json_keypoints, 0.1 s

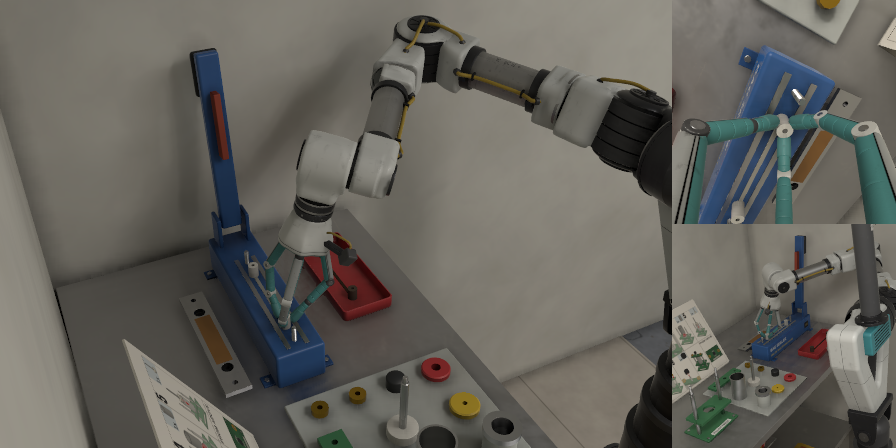R 608 -314 91, 25 -4 -97, 97 -8 25, 12, tips 0 -12 198, 10 7 199, -12 7 199. Base. Camera 916 564 918, -34 -75 -57, -91 42 -1
{"arm": {"points": [578.4, -308.5, 206.7, 592.4, -312.6, 86.6, 623.2, -315.2, 94.5], "thumb": [0.0, -11.8, 198.1], "index": [9.6, 6.6, 198.6], "middle": [-11.7, 6.8, 198.8]}, "base": [0.0, 0.0, 0.000]}

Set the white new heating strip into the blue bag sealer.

{"arm": {"points": [578.4, -308.7, 205.8, 591.0, -312.7, 85.3, 624.2, -315.4, 93.8], "thumb": [0.0, -12.8, 198.1], "index": [11.0, 7.8, 198.6], "middle": [-13.1, 8.0, 198.7]}}
